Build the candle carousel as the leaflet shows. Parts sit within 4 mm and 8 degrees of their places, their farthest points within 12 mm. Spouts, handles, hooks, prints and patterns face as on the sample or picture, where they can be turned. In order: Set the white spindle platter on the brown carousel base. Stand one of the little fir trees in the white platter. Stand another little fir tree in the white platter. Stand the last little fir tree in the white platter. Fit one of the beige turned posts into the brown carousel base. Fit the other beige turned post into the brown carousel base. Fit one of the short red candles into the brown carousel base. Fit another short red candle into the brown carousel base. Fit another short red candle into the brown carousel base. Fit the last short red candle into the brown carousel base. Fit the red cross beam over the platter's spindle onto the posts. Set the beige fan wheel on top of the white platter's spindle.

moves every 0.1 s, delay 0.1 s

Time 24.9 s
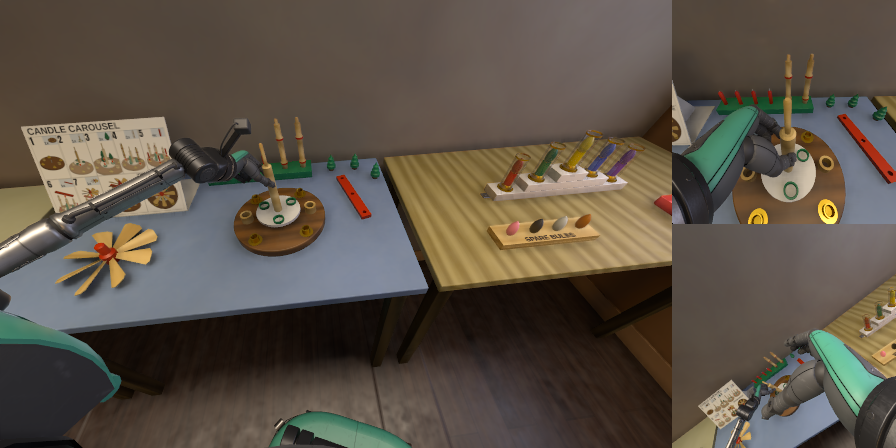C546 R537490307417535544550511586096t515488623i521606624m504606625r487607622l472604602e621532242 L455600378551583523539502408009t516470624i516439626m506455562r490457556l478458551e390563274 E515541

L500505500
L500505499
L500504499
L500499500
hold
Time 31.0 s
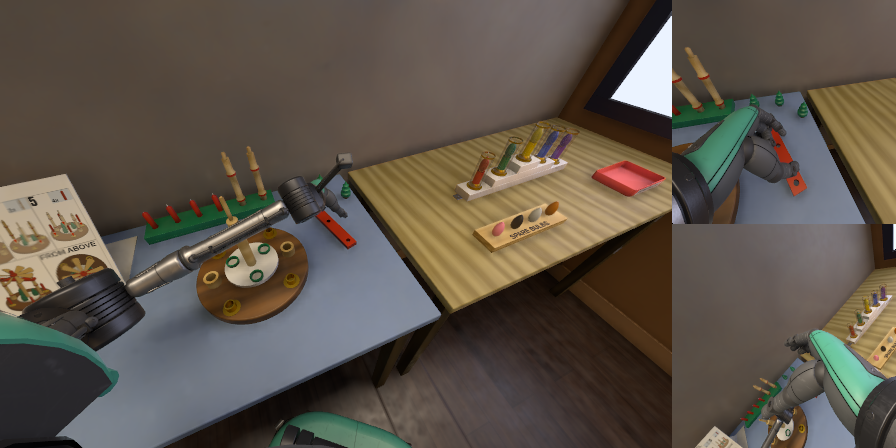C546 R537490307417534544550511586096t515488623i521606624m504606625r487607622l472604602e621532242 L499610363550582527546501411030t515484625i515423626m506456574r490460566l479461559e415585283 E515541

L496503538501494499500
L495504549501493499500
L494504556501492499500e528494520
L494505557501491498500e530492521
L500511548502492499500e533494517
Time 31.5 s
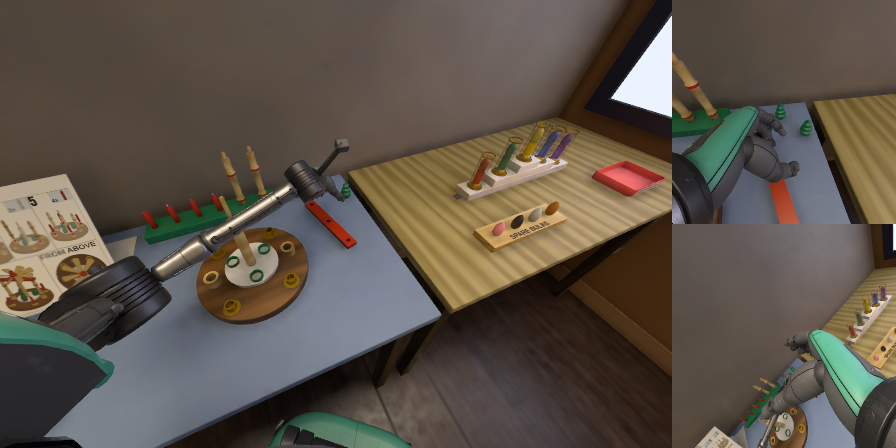C546 R537490307417535544550511586096t515488623i521606624m504606625r487607622l472604602e621532242 L497612382549581532554500416030t515484625i515423626m506456574r490460566l479461559e424584289 E515541

L505517536502493499500e533496513
L509518522501495499500
L509515512
L506509505501498500500
L502504502
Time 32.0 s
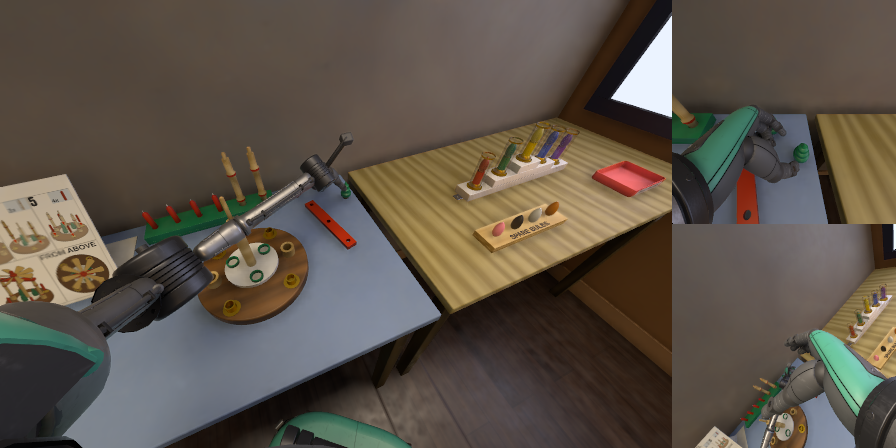C546 R537490307417535544550511586096t515488623i521606624m504606625r487607622l472604602e621532242 L499619399547580537562500422030t515484625i515423626m506456574r490460566l479461559e438582295 E515541

hold
hold
hold
L505507503
L509514507t500496500i500504500
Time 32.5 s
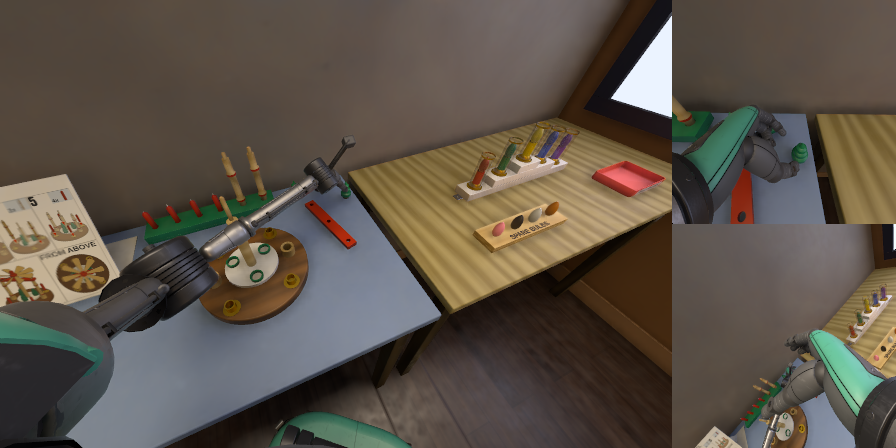C546 R537490307417535544550511586096t515488623i521606624m504606625r487607622l472604602e621532242 L500620400546580538563501422030t515484625i515423626m506456574r490460566l479461559e440582295 E515541

L511519509t500494500i500507500
L510518509
L508514506t500495500i500507500
L506508504t500495500i500507500
L502504502t500495500i500507500
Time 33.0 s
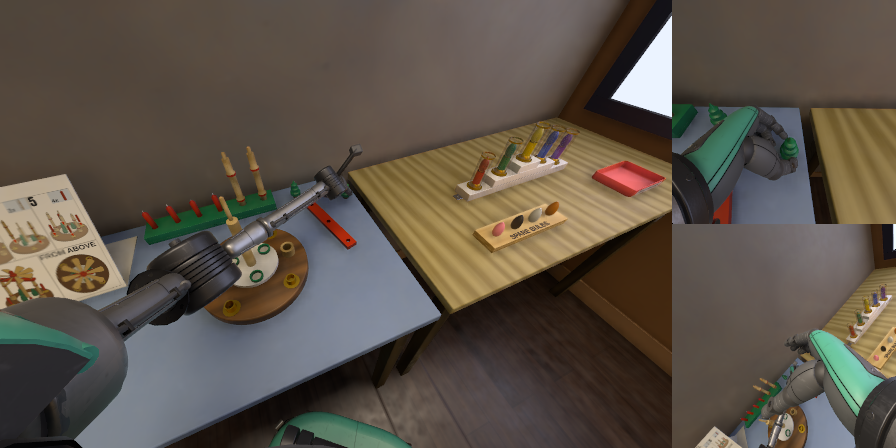C546 R537490307417535544550511586096t515488623i521606624m504606625r487607622l472604602e621532242 L505629404546580538563500422019t515478625i516431626m506456574r490460566l479461559e449581296 E515541

Lt500495499i500507499
Lt499494499i500508499
Lt499496499i500505499
Lt501490498i502511497m500500498r500500498l500499499
Lt502483495i503516494m500500497r500500497l500500497
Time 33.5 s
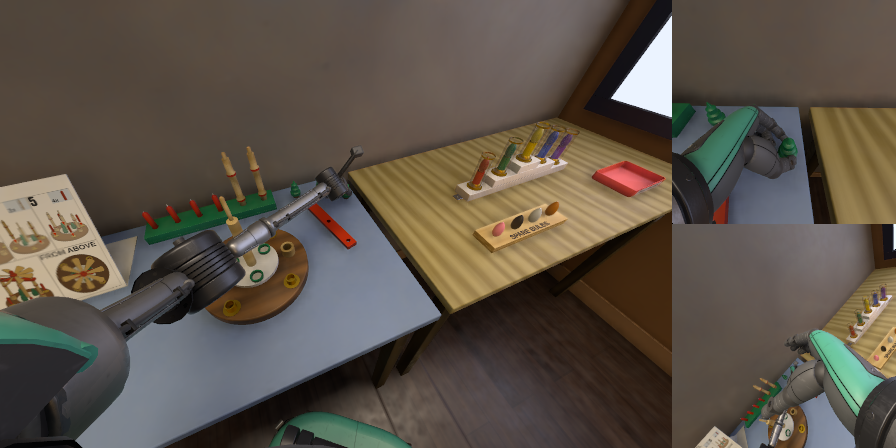C546 R537490307417535544550511586096t515488623i521606624m504606625r487607622l472604602e621532242 L505629404546580538563501422013t515474625i515437626m506456574r490460566l479461559e450581296 E515541

Lt502481495i503518494m500500497l501500497
Lm500500497r500500497l501500497
Lm500500497r500500497
L500495500500501500500m500500497l500500498
L500487500m500500497r500500497l500500498
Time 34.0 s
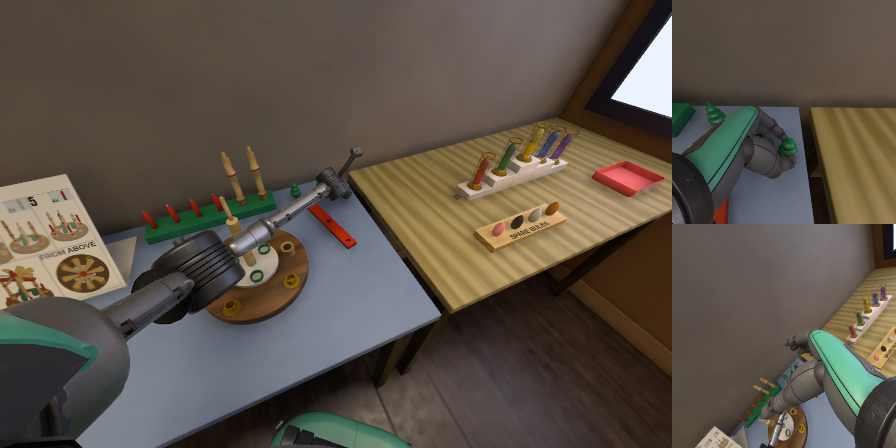C546 R537490307417535544550511586096t515488623i521606624m504606625r487607622l472604602e621532242 L505629404546580538563501422011t515473624i516438626m506456569r490460561l479461555e450581296 E515541

L501475498500503500500
L502463493500507500500m500500497r500499497l500499498
L503457485500510500500e472497501
L506457475500511500500m500500497e469498499
L508459468500511500500t502482495m500499498r499499499l500499499e470498497
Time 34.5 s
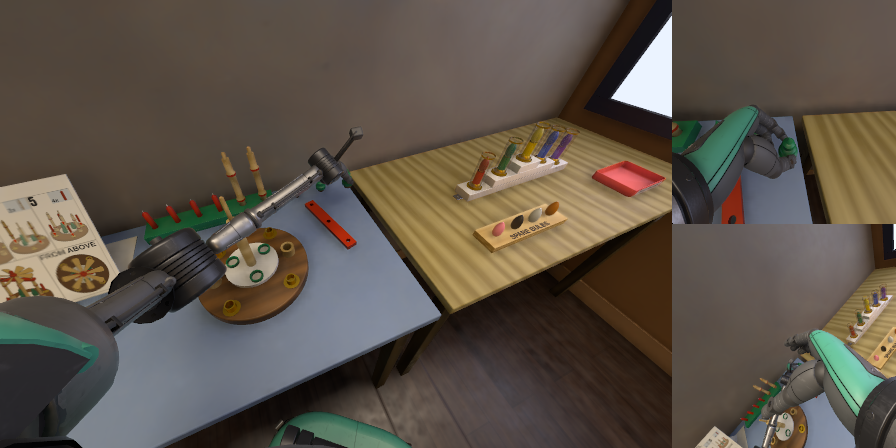C546 R537490307417535543550511586096t515488623i521606624m504606625r487607622l472604602e621532242 L506614400550580534555501416011t515473624i516438626m506456565r490459558l479460552e443580297 E515541

L509460465499512500500
L509459465499511500500
L510460465499509500500r500499499l500499499
L510460465500507500500
L510460464
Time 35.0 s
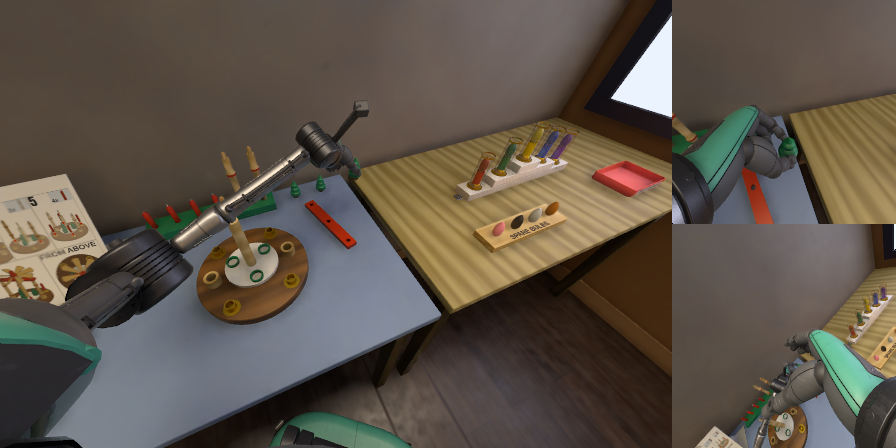C546 R537490307417535543550511586096t515488623i521606624m504606625r487607622l472604602e621532242 L511594382555580524540501408012t515473624i516438626m506455563r490458556l478458551e431578295 E515541

L509462466e496493503
L509465468e499493505
L507471475e501494505
L505479482e503496504
L504487490
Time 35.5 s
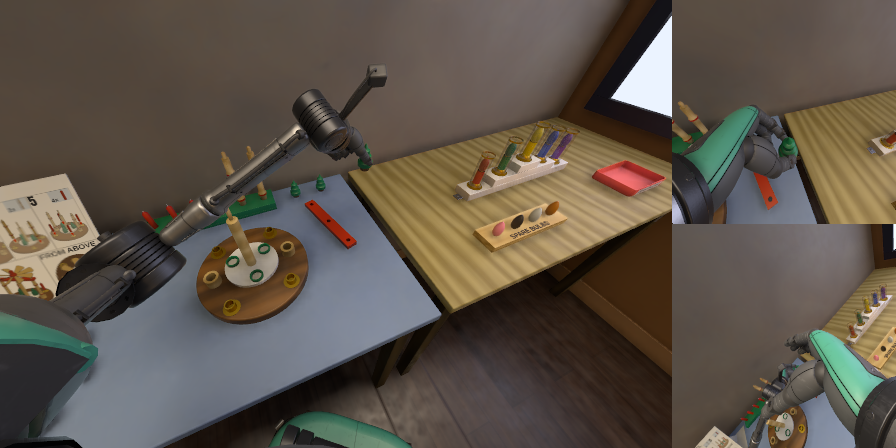C546 R537490307417535544550511586096t515488623i521606624m504606625r487607622l472604602e621532242 L515576367555580524538501408012t515473624i516438626m506455563r490458556l478458551e429576297 E515541

L502494495
hold
hold
hold
Lt503482495r500499500 B500501503
B500502512
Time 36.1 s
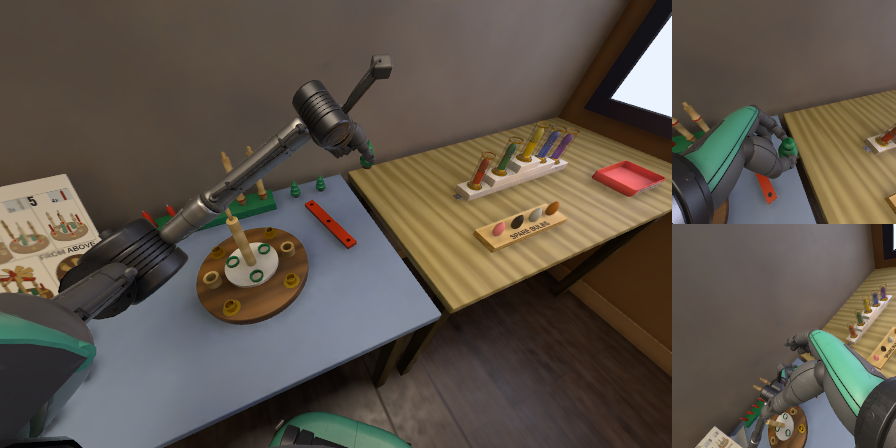C546 R537490307417535544550511586096t515488623i521606624m504606625r487607622l472604602e621532242 L516574365555580523538501407012t515473624i516438626m506455563r490458556l478458551e430575297 E515541

B500505525
B501508539
B501511551
B500512562
B500514571
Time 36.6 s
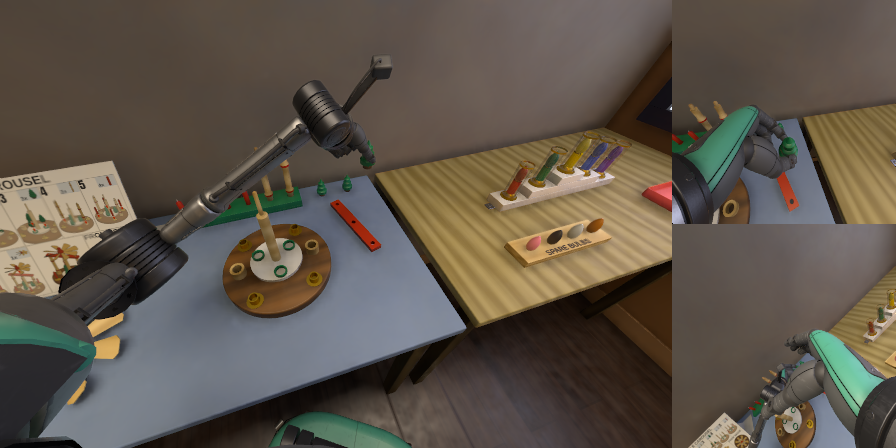C546 R537490307417534544550511586096t515488623i521606624m504606625r487607622l472604602e622532239 L516574365555580523538501407012t516473624i516438626m506455563r490457556l478458551e432575299 E515541

B500515577
B500516580
B500516581
B500516580
B500515577
